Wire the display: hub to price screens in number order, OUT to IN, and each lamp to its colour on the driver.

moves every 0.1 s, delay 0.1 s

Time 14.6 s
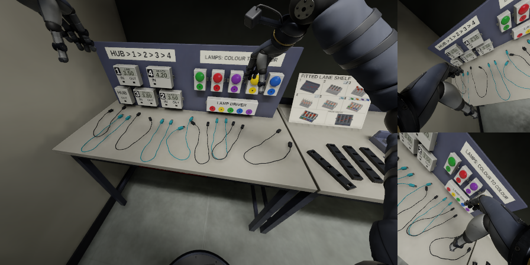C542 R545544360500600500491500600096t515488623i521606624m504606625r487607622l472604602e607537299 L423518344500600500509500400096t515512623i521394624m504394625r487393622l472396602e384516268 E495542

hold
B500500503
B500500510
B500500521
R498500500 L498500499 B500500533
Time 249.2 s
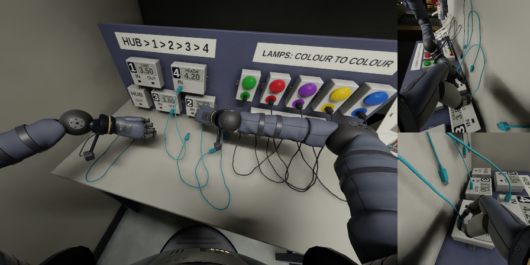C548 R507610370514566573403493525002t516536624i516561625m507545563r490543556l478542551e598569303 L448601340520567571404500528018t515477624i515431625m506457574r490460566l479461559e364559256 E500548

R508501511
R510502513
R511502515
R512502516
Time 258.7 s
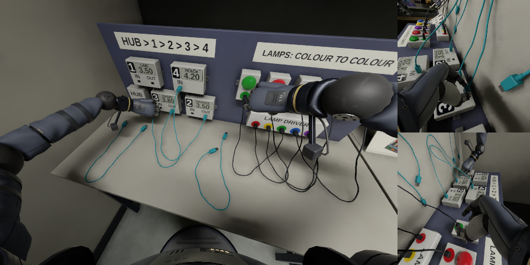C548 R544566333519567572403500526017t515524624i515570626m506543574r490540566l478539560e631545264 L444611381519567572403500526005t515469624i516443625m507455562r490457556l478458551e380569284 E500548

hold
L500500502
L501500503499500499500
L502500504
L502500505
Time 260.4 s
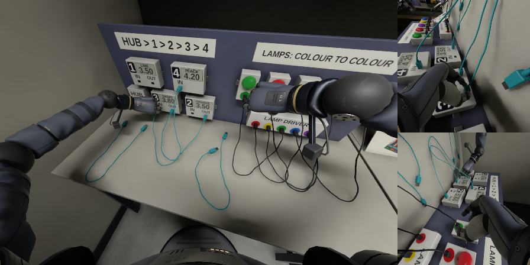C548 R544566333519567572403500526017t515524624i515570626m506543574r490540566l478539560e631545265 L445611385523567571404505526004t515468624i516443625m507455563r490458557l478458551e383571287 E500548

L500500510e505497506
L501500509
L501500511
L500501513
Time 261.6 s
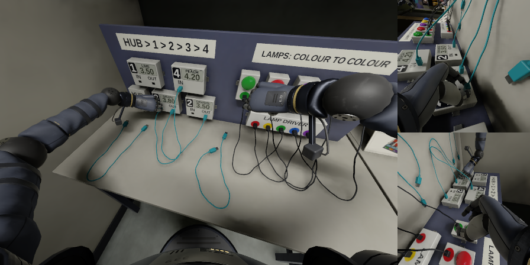C548 R544566333519566572403500526017t515524624i515570626m506543574r490540566l478539560e632546266 L445611390525568569404507528002t518464622i517439626m507455563r490457556l478458551e388572294 E500548

L499503520
hold
L499503519
L500502513
L500502506
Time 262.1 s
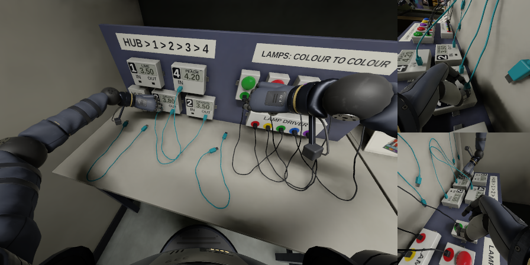C548 R544566333519566572403500526017t515524624i515570626m506543574r490540566l478539560e632546266 L445611390525568569404506528002t519464622i517439626m507455563r490457556l478458551e388572293 E500548

L499502499
L500502495
L500501495
hold
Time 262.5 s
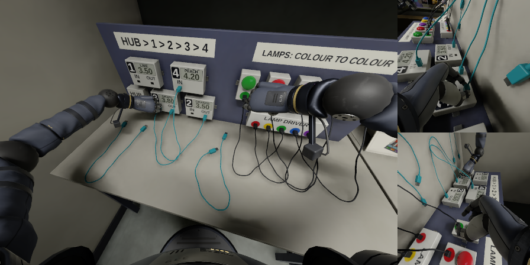C548 R544566333519567572403500526017t515524624i515570626m506543574r490540566l478539560e632545264 L445611387523567571404506526002t515465623i516440626m507455563r490457556l478458551e384571288 E500548

R499499499
L499500497
L500499499500500500500 B500500500
Lt506467484m500500499
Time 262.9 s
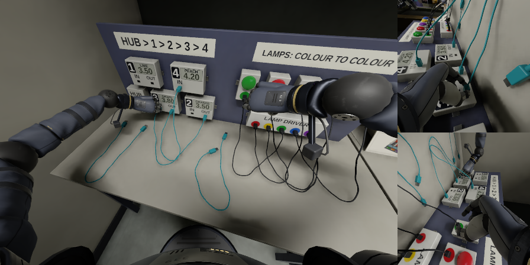C548 R544566333519567572403500526017t515524624i515570626m506543574r490540566l478539560e631545264 L445611386523566571404506526002t515465623i516440626m507455563r490457556l478458551e384572288 E500548

hold
R500500500
L500500499
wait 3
Lt505468484i507536481
Lt503484494i503518493
Lt500501500i501500500
Lt500502500i500498500
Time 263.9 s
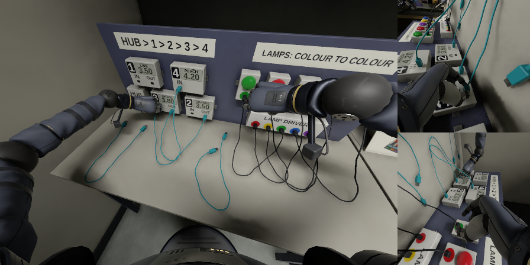C548 R544566333519567572403500526017t515524624i515570626m506543574r490540566l478539560e631545265 L445611387523566571404506526003t516466623i517440626m507455562r490457556l478458551e384572288 E500548

Lt500502500i499497500
L500500500t500503500i499497500
Lt500505500i499495499m500501503r500502502l500501502
Li499497499m500501504r500501504
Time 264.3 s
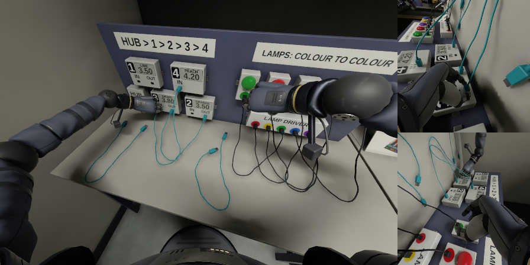C548 R544566333519567572403500526017t515524624i515570626m506543574r490540566l478539560e631545265 L445611387523566571404506526009t515469623i516436626m507455562r490457556l478458551e384572288 E500548

L500499500t500501501i500499500m500501508r500502507l501502505
L499495496t500504501i500496500l500501503
L496490491r500500504
L488485487500498501500m499500502r500500502l501501503
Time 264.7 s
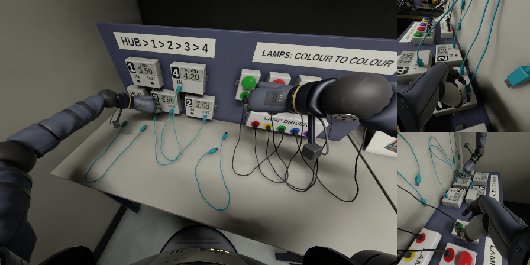C548 R544566333519567572403500526017t515524624i515570626m506543574r490540566l478539560e631545264 L445609385523566571404506526015t515474624i515432626m507456570r490459563l478460556e383571287 E500548

L478481485500497501500m499500502r500500502
L468485486500495501500m500500502l501501503
L459494489500494501500m500500502r500501501
L456504486500494502500m500500502r500501501l500500501e482494474
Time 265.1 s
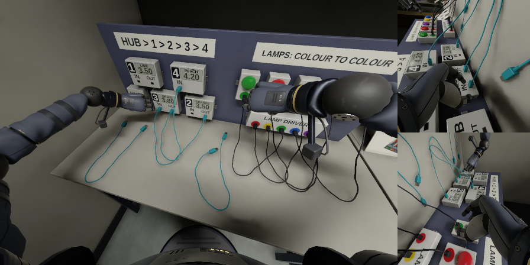C548 R544566333519567572403500526017t515524624i515570626m506543574r490540566l478539560e631545265 L434603380518567572402504520018t515476624i515430626m506457573r490459565l479461559e376568280 E500548

L458510481500494502500e482495471
L459511478500494502500e483495469
L459510479500494502500e485494469
L459511483500494502500
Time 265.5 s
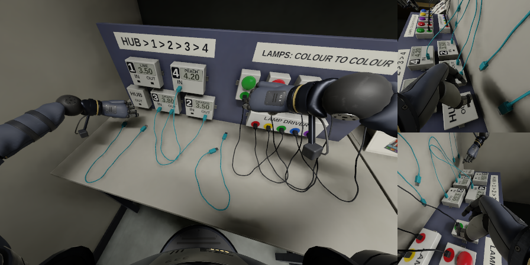C548 R544566333519567572403500526017t515524624i515570626m506543574r490540566l478539560e631545265 L415607372509567574401502511018t515476624i515430626m506457574r490460566l479461559e369565267 E500548

L462512487500495501500
L471514492500497501500
L485516497
L495513501
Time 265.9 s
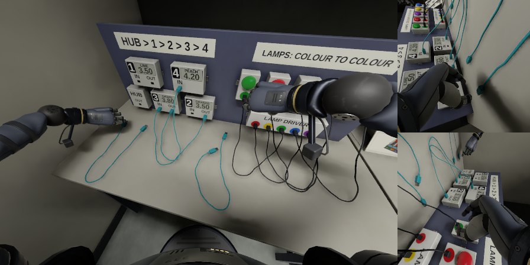C548 R544566333519567572403500526017t515524624i515570626m506543574r490540566l478539560e632545265 L400612367504567574400500505018t515476624i515430626m506457574r490460566l479461559e365564258 E500548

hold
L500501500
hold
hold
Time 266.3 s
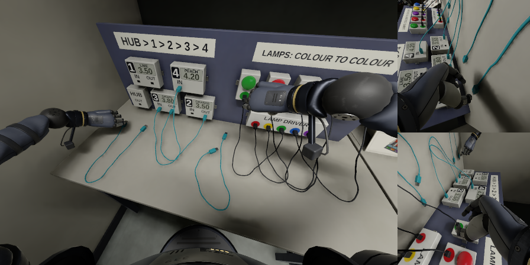C548 R544566333519567572403500526017t515524624i515570626m506543574r490540566l478539560e631545265 L400615367504567574400500505018t515476624i515430626m506457574r490460566l479461559e365566259 E500548

L500502502
L500506505
L501510506
L501513506t500499500i500501500
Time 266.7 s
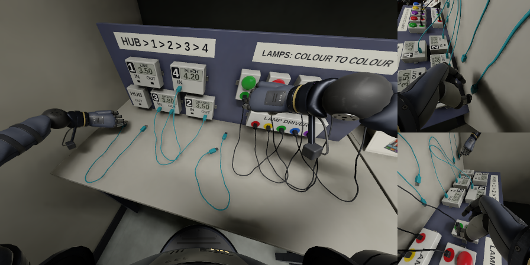C548 R544566333519567572403500526017t515524624i515570626m506543574r490540566l478539560e631545265 L400617368504567574400500505018t515476624i515430626m506457574r490460566l479461559e366566260 E500548

L500514505t500495500i500505500
L500513502
L500509501t500495500i500506500
L500503500t500496500i500506500
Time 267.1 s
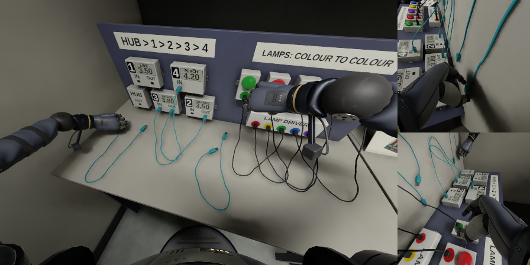C548 R544566333519567572403500526017t515524624i515570626m506543574r490540566l478539560e631545265 L400622370504567574400500505011t515472624i516434626m506457574r490460566l479461559e367569262 E500548

Lt500496500i500506500
Lt499496500i500506500
Lt500496500i501506500
Lt500495498i501506498
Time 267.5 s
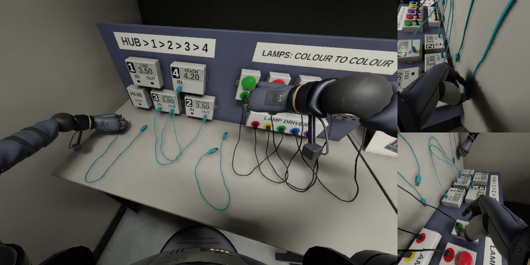C548 R544566333519567572403500526017t515524624i515570626m506543574r490540566l478539560e631545265 L400623370504567574400500505006t515468625i515439626m506457574r490460566l479461559e367570262 E500548

Lt501489496i502512495m500500497r500500498l500499498
L500495501500501500500t502483494i503517493r500500497l501500497
L501486502500502500500m500500497l501500497
L508479509500505500500t502482494m500500497r500500497l501500498
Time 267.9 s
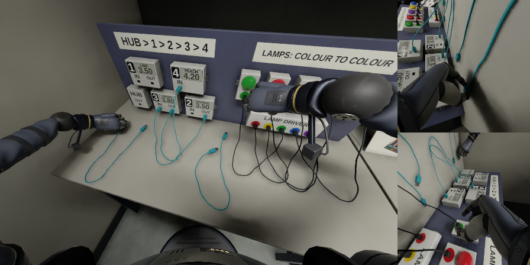C548 R544566333519567572403500526017t515524624i515570626m506543574r490540566l478539560e631545265 L400621370505567574400500506004t515468624i516441625m506456572r490460564l479461557e367570262 E500548

L518476519500508500500m500500497r500500497l500500498e510496525
L525479529500511500500m500500497l500500498e518499537
L527485534500511500500t502483495m500500497r500500497l500500498e525502544
L522492532500509500500e527504540
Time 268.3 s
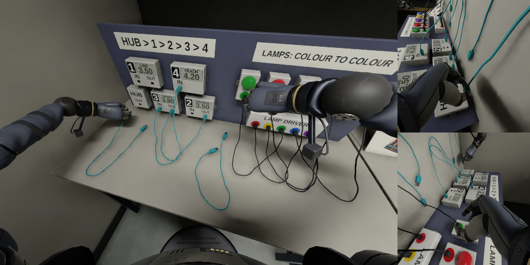C548 R544566333519567572403500526017t515524624i515570626m506543574r490540566l478539560e631545265 L408612379514567573402500519004t515467624i517441625m506456568r490460560l479461554e372568272 E500548

L514496525500505500500m500500497r500499497l500499498e522500529
L507499515e513499516
L502499506t503483494m500500497e505500505
Lm500499498r499499499l500499499
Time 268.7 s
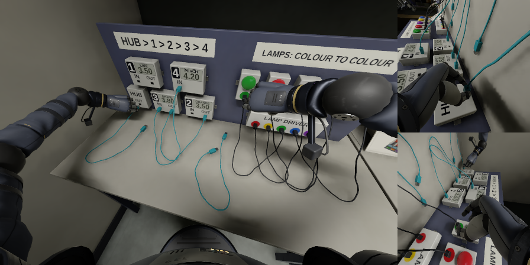C548 R544566333519567572403500526017t515524624i515570626m506543574r490540566l478539560e631545265 L414611388519567572403500525004t515467624i517441625m506456565r491459557l479460552e381569285 E500548

hold
hold
Lm500500499r500499499l500499499
L501499503500500499500
L501499505
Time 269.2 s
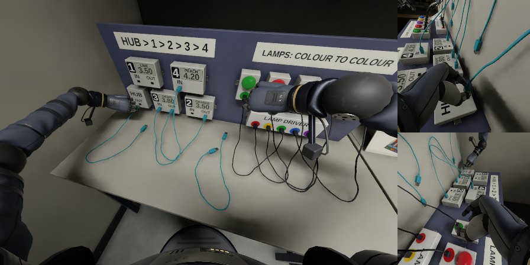C548 R544566333519567572403500526017t515524624i515570626m506543574r490540566l478539560e631545265 L414611389519567572403500525004t516467624i517441626m506455563r490458556l478458551e381569285 E500548

L501499506
L502500506
L501500506
L501500505
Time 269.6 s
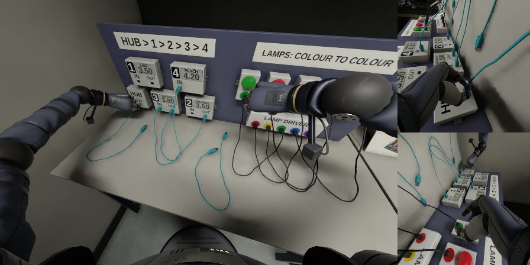C548 R544566333519567572403500526017t515524624i515570626m506543574r490540566l478539560e631545265 L414610391520567572403501525004t516467624i517441626m506455563r490458556l478458551e383569288 E500548

L500500505
L500500505
hold
hold
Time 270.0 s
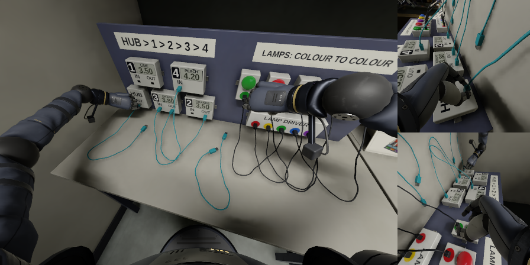C548 R544566333519567572403500526017t515524624i515570626m506543574r490540566l478539560e631545265 L414610393520567572403501526004t516467624i517441626m506455563r490458556l478458551e385569290 E500548

L500500505t502480493i502520492r500499500
L500500508t504469486i505531484m500500501l500500501
L501501510t505465483i507534481
L501501510
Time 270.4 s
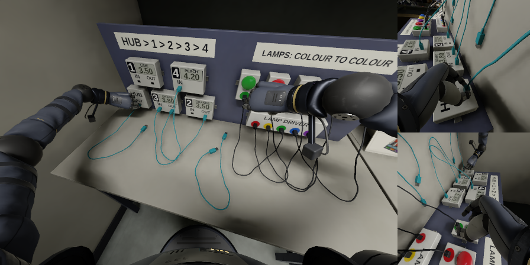C548 R544566333519567572403500526017t515524624i515570626m506543574r490540566l478539560e631545265 L415610394520567571403501526003t516466624i516441625m506455563r490457556l478458551e387569292 E500548

L500500511i507534481m500499500l501500500
L500501512t504466483
L499501514
L499501516
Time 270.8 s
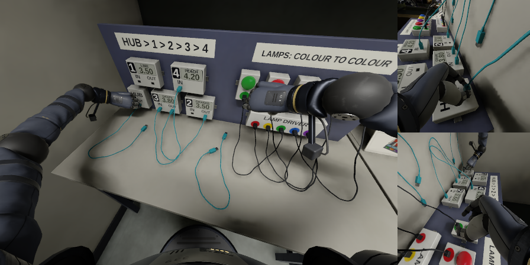C548 R544566333519566572403500526017t515524624i515570626m506543574r490540566l478539560e631545266 L415611396520568571404501527003t518465624i516440625m506455563r490457556l478458551e389570294 E500548

L499502516
L498502516
R499502504 L498502519
L498502520
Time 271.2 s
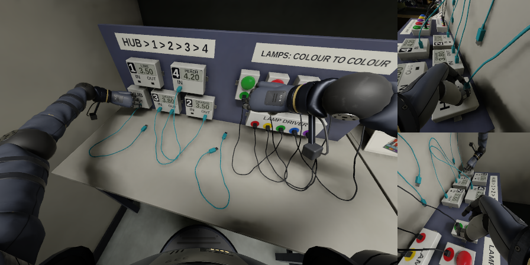C548 R544566333519566572403500526017t515524624i515570626m506543574r490540566l478539560e631546266 L414611398521568570404501527001t519462622i517438626m506455563r490457556l478458551e392569298 E500548

L499503519t500471485i506539479
L501503518
hold
hold
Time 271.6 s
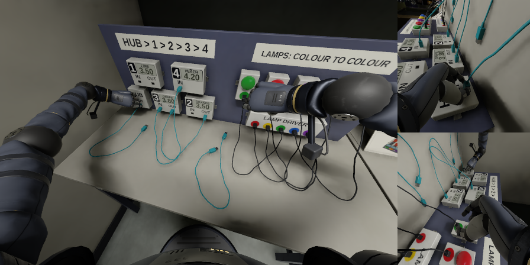C548 R544566333519566572403500526017t515524624i515570626m506543574r490540566l478539560e631546267 L414611399521568570404501528000t521459621i517434626m506455563r490457556l478458551e395569300 E500548

L502502510
L503502504
L502501498501498499500
L501500494
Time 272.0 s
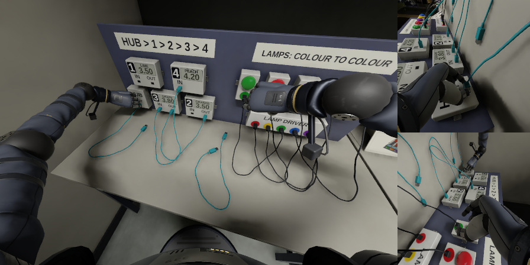C548 R544566333519567572403500526017t515524624i515570626m506543574r490540566l478539560e632545265 L414610397520567571404501527000t519460622i516436626m506455563r490457556l478458551e391569296 E500548

L502500495
L501500496t503469484i507538481
R499499499 L500500497
L499500497
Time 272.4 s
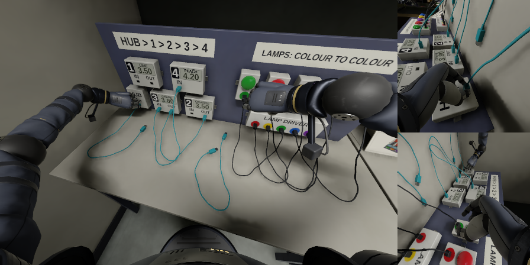C548 R544566333519567572403500526017t515524624i515570626m506543574r490540566l478539560e631545264 L414611395520567572403501526002t517463623i515438626m506455563r490457556l478458551e388570292 E500548

L500499499500500500500 B500500500
hold
hold
Lt504467483
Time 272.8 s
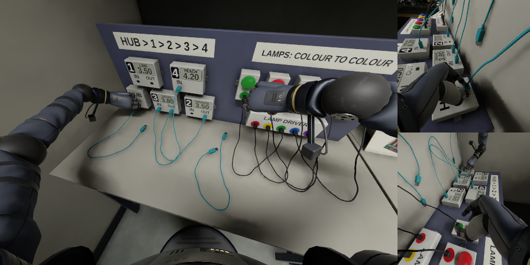C548 R544566333519567572403500526017t515524624i515570626m506543574r490540566l478539560e631545265 L414611395520567572403501526002t517463623i515438626m506455563r490457556l478458551e388570292 E500548

Lt503471486i506532485
Lt501487496i502514496
Lt500501500i500499500
Lt500502500i500498500
Lt500503500i500497500
Lt500503500i500497500
hold
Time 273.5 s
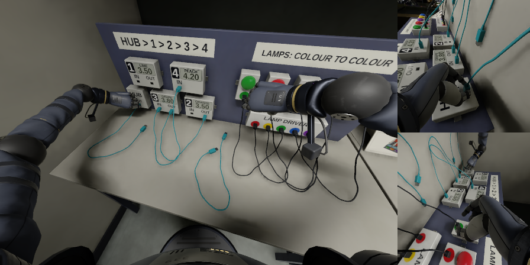C548 R544566333519567572403500526017t515524624i515570626m506543574r490540566l478539560e631545265 L414610395520567572403501526006t517466623i515435626m506455563r490457556l478458551e388570292 E500548

Lt500503500i500499499m500500502r500501502l500501501
Lt499504500m500502504l500502503
L499495495t499507501i500497500m500502507r500502506l501503504
L498488489t499506501m500500505r500501504l500501505
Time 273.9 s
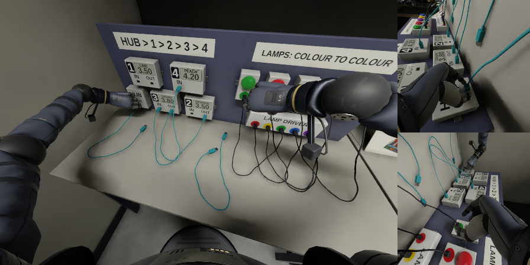C548 R544566333519567572403500526017t515524624i515570626m506543574r490540566l478539560e631545265 L414610395520567572403501526010t517470623i515433625m506455565r490458558l478459553e388570292 E500548

L502483479m500500504
L509481470500501500500m500499503r500500502l500500503
L517487463500502500500t499501500l501501502
L523496460500503500500m500500502r500500502l501500501e477495469
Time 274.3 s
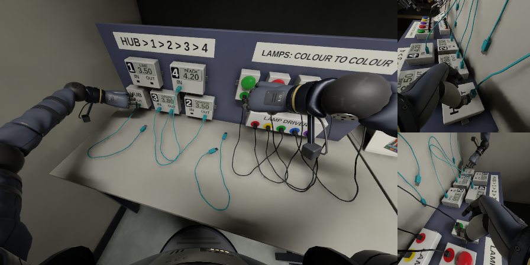C548 R544566333519567572403500526017t515524624i515570626m506543574r490540566l478539560e631545265 L416604386520567572403501526017t516475624i515430626m507456571r490459562l478460558e379568283 E500548

L522506457500503500500r500500502l500500501e479495468
L516511455500503500500m500500502r500500502l500500501
L509516458500503500500m500500502
L505518464r500500501
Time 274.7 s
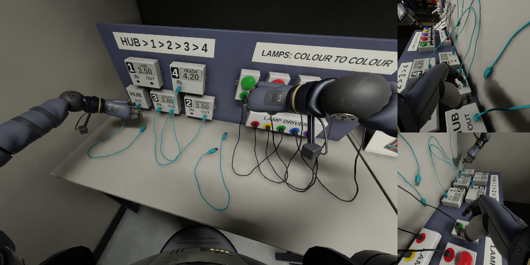C548 R544566333519567572403500526017t515524624i515570626m506543574r490540566l478539560e631545265 L424605368522567571404500529018t515476624i515430626m507456573r490459565l478461559e369566268 E500548

L503520479500502500500
L502519494
L501513502
L501505502500500500500
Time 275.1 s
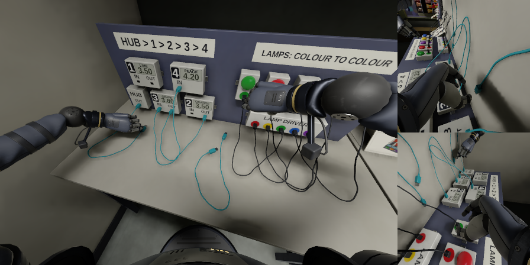C548 R544566333519567572403500526017t515524624i515570626m506543574r490540566l478539560e631545265 L426613358524567571405500532018t515476624i515430626m507456574r490459566l479461560e367568261 E500548

hold
hold
L501504503
L502509506
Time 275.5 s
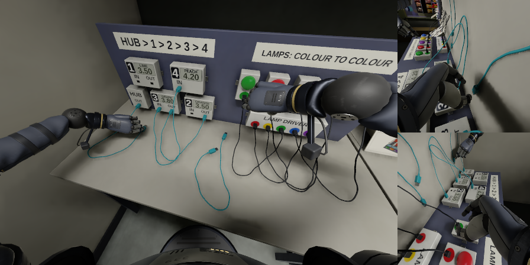C548 R544566333519567572403500526017t515524624i515570626m506543574r490540566l478539560e631545265 L426615359523567571405500531018t515476624i515430626m507456574r490459566l479461560e367568262 E500548

L502512506
L501513506t500496500i500506499
L501513504i500507499
L501511502t500496500i500506500e502501504
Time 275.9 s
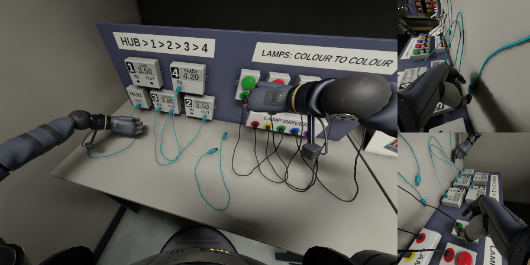C548 R544566333519567572403500526017t515524624i515570626m506543574r490540566l478539560e631545265 L427619361524567571405500532016t515475624i515431626m507456574r490459566l479461560e369571264 E500548

L501507500t500496500i500504500
Li500504500
Lt500496500i500505500
Lt500496500i501505500
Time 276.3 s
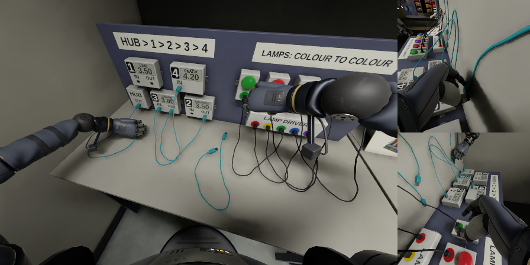C548 R544566333519567572403500526017t515524624i515570626m506543574r490540566l478539560e631545265 L427623362524567571405500532008t515470624i515438625m507456575r490459566l479461560e369571265 E500548

Lt499500500i500501500
Lt500494498i501507497m500500499r500500499l500500499
L500498500t501487496i502513495m500500497r500500497l501500497
L500492500t502483494i503516494
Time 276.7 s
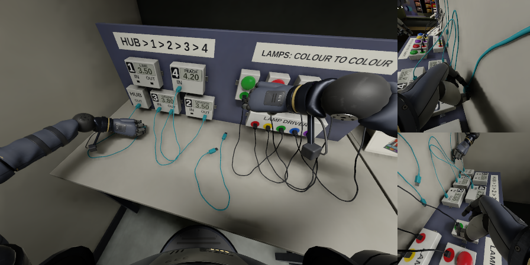C548 R544566333519567572403500526017t515524624i515570626m506543574r490540566l478539560e631545265 L427623362524567571405500532006t515469624i516441625m507456574r490459565l479461559e369571265 E500548

R500500500 L500484500m500500497r500500497l501499497
L500473501500499501500t502483495m500500497r500500497l501500497
L499464503t502484495i502516494m500500497l500500498
L498458508500499500500m500500497r500500497l500500498
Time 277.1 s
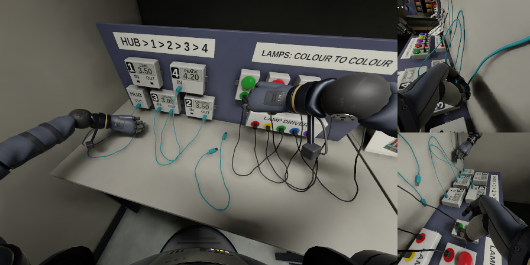C548 R544566333519567572403500526017t515524624i515570626m506543574r490540566l478539560e631545265 L427616362523567571405500531004t515467624i516441625m507456571r490459561l479460556e368569265 E500548

L497457514500498499500
L496457519m500500497r499499497l500499498e504487513
L495458522500498500500
L496458524m500500497l500499498
